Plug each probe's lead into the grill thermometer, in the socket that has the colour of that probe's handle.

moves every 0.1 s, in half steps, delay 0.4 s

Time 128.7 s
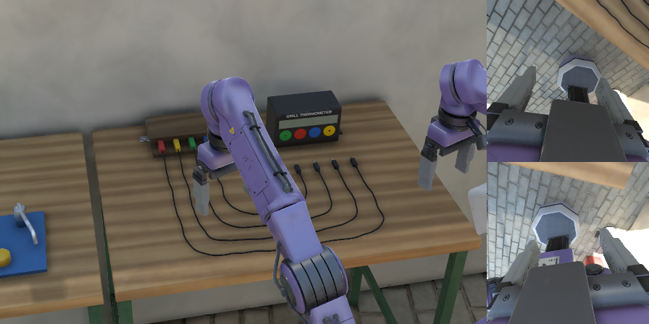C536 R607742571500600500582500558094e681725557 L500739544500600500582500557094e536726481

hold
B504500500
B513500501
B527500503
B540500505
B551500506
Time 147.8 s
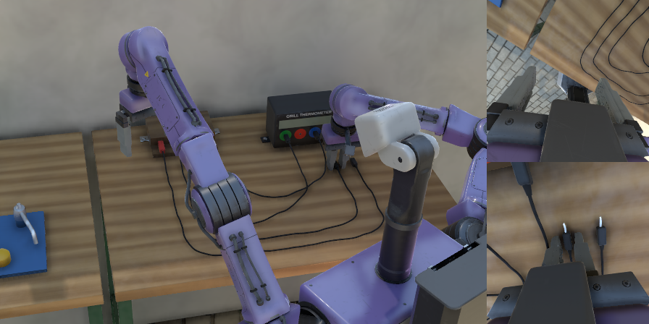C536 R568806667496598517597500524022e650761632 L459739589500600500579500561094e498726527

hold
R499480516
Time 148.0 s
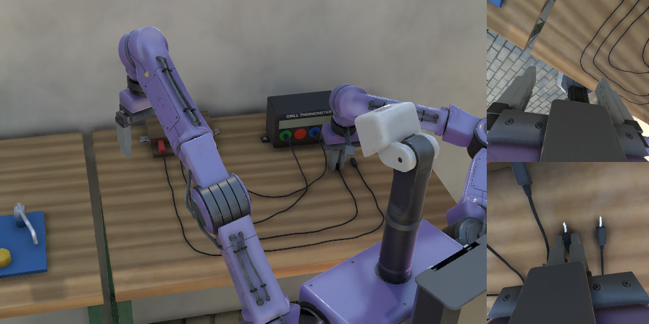C536 R568806667496598517597500523011e650761633 L459739589500600500579500561094e498726527

R498462537
R497450572
R496452597
R499468594
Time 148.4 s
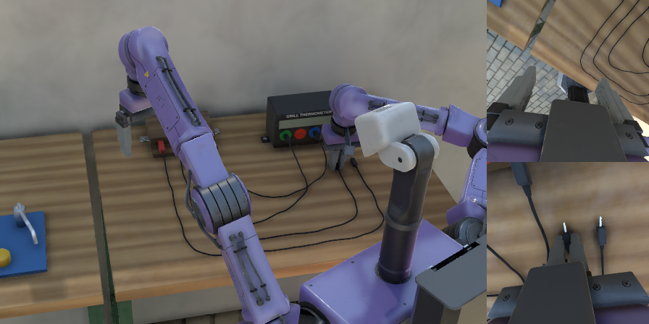C536 R568806667496598517597500523011e650761633 L459739589500600500579500561094e498726527

R499484572
R499494538
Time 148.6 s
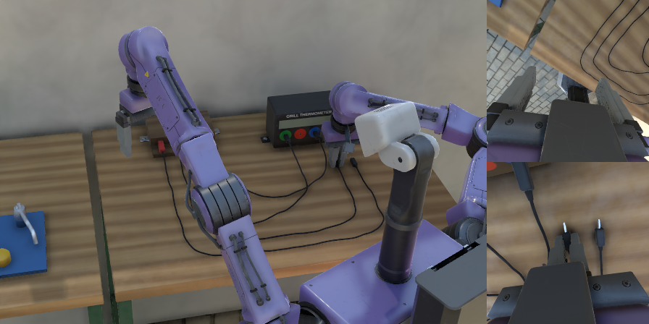C536 R568802672496598517597500524011e647759633 L459739589500600500579500561094e498726527

R499498516
hold
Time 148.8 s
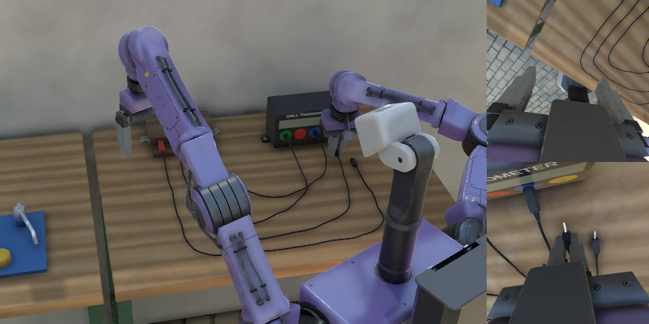C536 R568799678496599516597500523011e643758633 L459739589500600500579500561094e498726527

hold
hold
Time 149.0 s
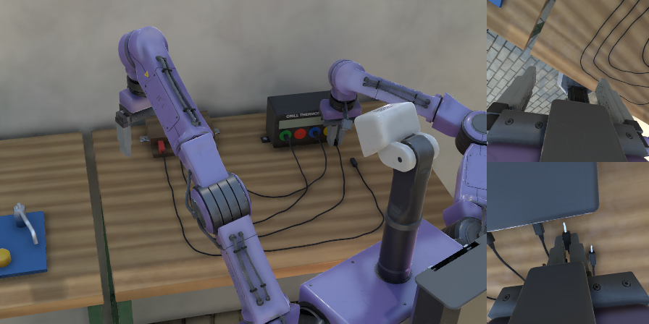C536 R567798684496599516597500523011e641758634 L459739589500600500579500561094e498726527

R500500504
R500500509
